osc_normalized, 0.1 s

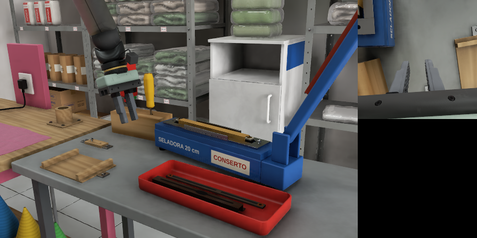R 570 -164 899, -10 -28 -95, -94 35 -1, 25. Base. Camera -240 -616 1169, 89 34 -29, 35 -94 -3

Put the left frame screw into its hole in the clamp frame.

[0.020, 0.136, -0.026, 0.029, -0.012, -0.020, 0.55, 0.000, 0.000, 0.000]
